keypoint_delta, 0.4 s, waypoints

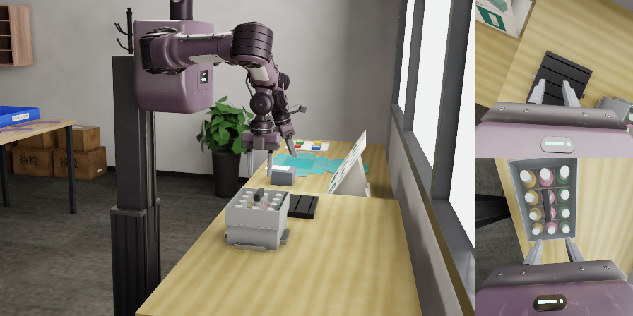R 75 390 1509, 0 100 0, 97 0 -23, 46. L 218 416 1912, 34 94 2, 9 -1 -100, 35. Base. Camera 624, 0 23 97, 100 -2 0

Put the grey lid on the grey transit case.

R497500454500500499500500499 L500499499500501500500501500 B500500500
